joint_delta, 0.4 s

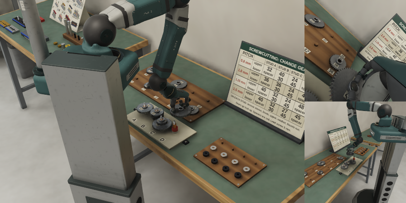R joints 35 78 129 -64 -1, 338 -179 90, 1 -1 -100, 82 -57 1, 12, tips 18 27 107, 18 65 109, 7 44 63. Torso joints 980. Base. Camera -1077 -696 1173, 75 35 -56, 36 -93 -9

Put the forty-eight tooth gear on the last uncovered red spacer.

R535543545413497488t501520490i504479487m500500500
